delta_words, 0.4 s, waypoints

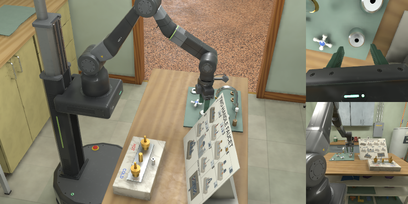R 234 1073 1380, -1 100 -1, 18 -1 -98, 62. Base. Camera 1171, 0 61 79, 100 0 0

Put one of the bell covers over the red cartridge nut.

R right 6 down 62 away 1 tipaway 0 B500500500
